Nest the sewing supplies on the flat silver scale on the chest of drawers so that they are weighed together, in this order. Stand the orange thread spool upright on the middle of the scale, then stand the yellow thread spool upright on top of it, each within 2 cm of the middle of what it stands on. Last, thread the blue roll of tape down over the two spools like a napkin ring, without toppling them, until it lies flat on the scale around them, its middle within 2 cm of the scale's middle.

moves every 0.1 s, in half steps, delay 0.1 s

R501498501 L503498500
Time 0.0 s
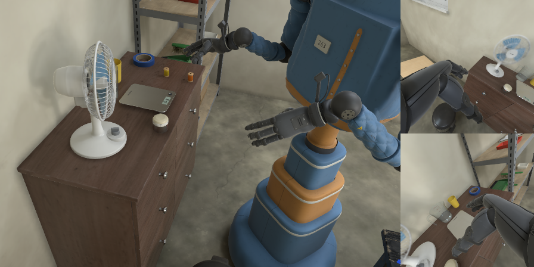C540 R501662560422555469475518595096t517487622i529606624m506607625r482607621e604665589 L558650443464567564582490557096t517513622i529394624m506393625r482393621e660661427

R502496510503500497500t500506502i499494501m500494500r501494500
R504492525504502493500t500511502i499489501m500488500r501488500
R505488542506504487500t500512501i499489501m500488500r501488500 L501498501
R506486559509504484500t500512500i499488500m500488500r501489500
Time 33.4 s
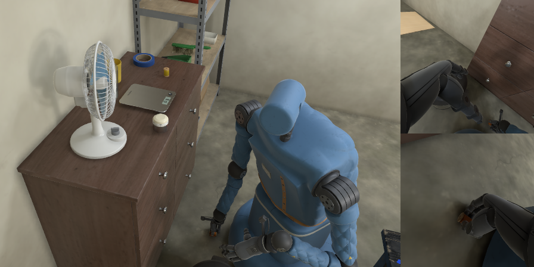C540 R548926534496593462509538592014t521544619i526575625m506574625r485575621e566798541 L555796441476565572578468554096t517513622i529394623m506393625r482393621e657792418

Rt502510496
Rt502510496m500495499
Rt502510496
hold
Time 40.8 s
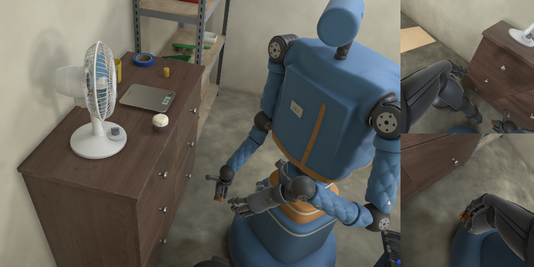C540 R548845533496592461508539592009t523551618i526579626m506575626r485575621e586727547 L555725441476565572578468554096t517513622i529394623m506393625r482393621e657721420

R501488501501500499500e490486496 L501490501e500488500
Re499498499
hold
R501496501
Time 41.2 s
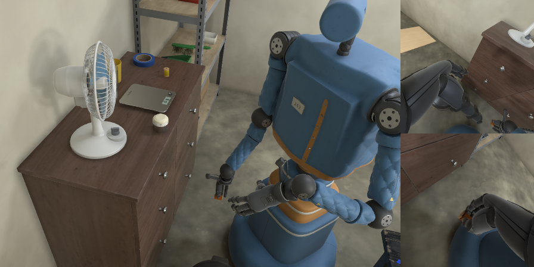C540 R548843533496592461509539592009t523551618i526579626m506575626r485575621e583723546 L555724441476565572578468554096t517513622i529394623m506393625r482393621e658718420

hold
hold
R495486512500494497500
R493472526501488493500e537508531
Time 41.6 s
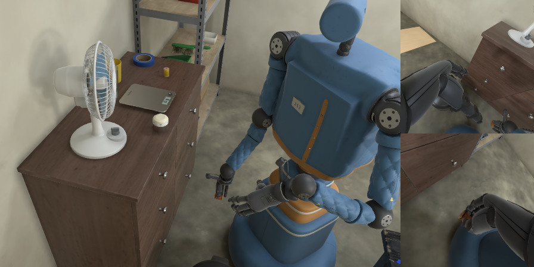C540 R548843533497592461508539592009t523551618i526579626m506575626r485575621e583723546 L555724441476565572578468554096t517513622i529394623m506393625r482393621e658718420

R492458539501484490500e541510553
R489448547502478486500e534508569
R485438554502472483500e518504584
R486432560503470481500e500498598
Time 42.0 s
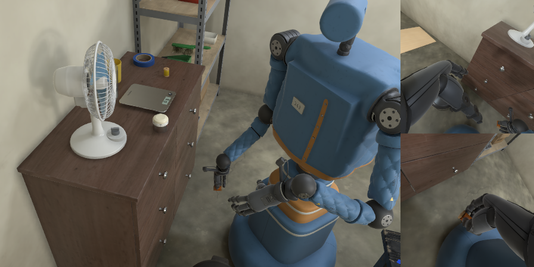C540 R546833542511593464498537593009t523551618i526579626m506575626r485575621e592725557 L555724441476565572578468554096t517513622i529394623m506393625r482393621e658717420

R485430564502470480500e482490606
R486430566503468479500e473486597
R485430564503468479500e477482579
R486430563503468479500e479480565
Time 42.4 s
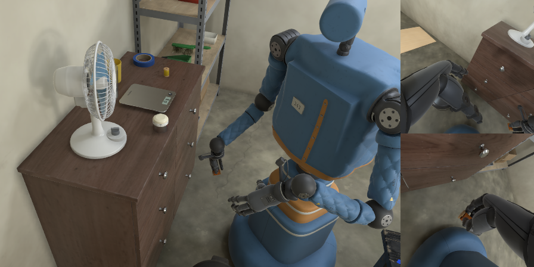C540 R544818556532590471482536592009t523551618i526579626m506575626r485575621e590723579 L555724441476565572578468554096t517513622i529394623m506393625r482393621e658718420

R486430563503470481500
R487430561503470481500
R491430557503468479500
R494430554502470480500
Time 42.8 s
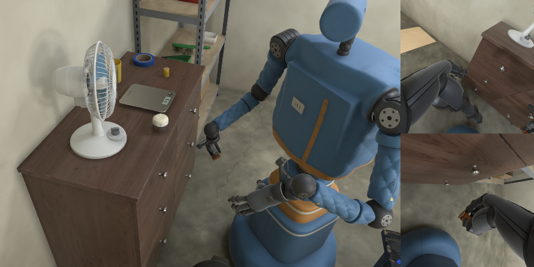C540 R542803570551585483466538586009t523551618i526579626m506575626r485575621e587718592 L555724441476565572578468554096t517513622i529394623m506393625r482393621e658717420

R498424552498476487500
R505420554490480496500
R514414553480486504500
R521408551473490508500e551432590
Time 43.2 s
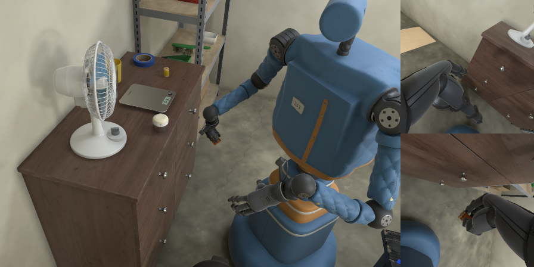C540 R542787582559580489454544577009t523551618i526579626m506575626r485575621e587711606 L555724441476565572578468554096t517513622i529394623m506393625r482393621e658717420

R523404548471492511500e560424582
R526404546472494513500e570422569
R526404543471494514500e583434546
R525404541469494513500e588444526
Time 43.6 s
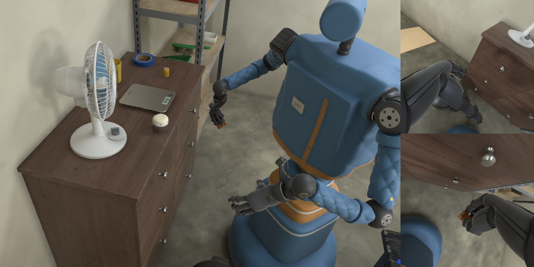C540 R547766592553582476445554563009t523551618i526579626m506575626r485575621e600695624 L555724441476565572578468554096t517513622i529394623m506393625r482393621e658717420

R516402542469494513500
R505400539471492514500e567466501
R489402536480492519500e552496485
R473404532488496525500e531520475
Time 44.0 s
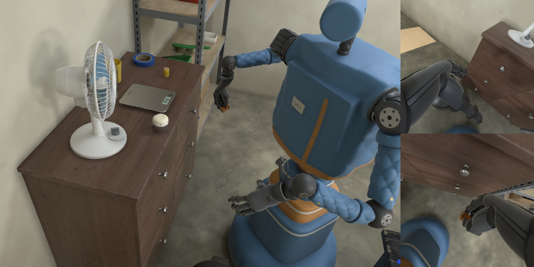C540 R549745600546580462435560547009t523551618i526579626m506575626r485575621e618684628 L555724441476565572578468554096t517513622i529394623m506393625r482393621e658717420

R456410525498496528500e506520484
R446416521504498531500
R437420518506498529500
R431422516506498529500
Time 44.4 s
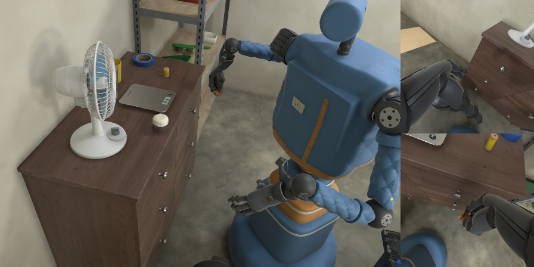C540 R538726605529588463422544544009t523551618i526579626m506575626r485575621e621686625 L555724441476565572578468554096t517513622i529394623m506393625r482393621e658717420

R428424513506498529500
R428428513507498531500
R426432513507496531500
R424436512507494531500
